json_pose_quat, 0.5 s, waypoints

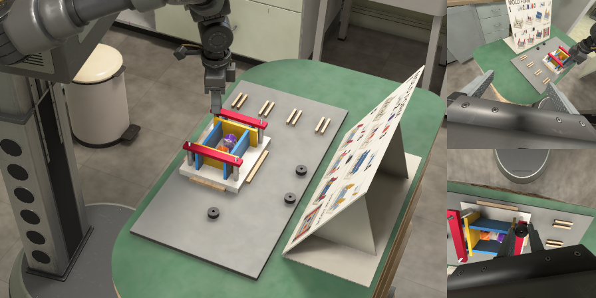R 415 -4 106, 0 0 -100, -23 97 0, 26. L 510 370 295, 43 -68 -59, -85 -53 0, 110. Base. Camera 821 -1314 1246, -21 70 -68, 96 28 -1
{"right": {"position": [0.415, -0.004, 0.106], "rotation": [0.000, 0.118, -0.993, 0.001], "gripper": 0.026}, "left": {"position": [0.510, 0.370, 0.295], "rotation": [0.219, 0.780, -0.431, 0.397], "gripper": 0.110}, "base": [0.000, 0.000, 0.000]}

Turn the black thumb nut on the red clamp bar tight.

{"right": {"rotation": [0.000, -0.047, -0.999, 0.001], "gripper": 0.022}}
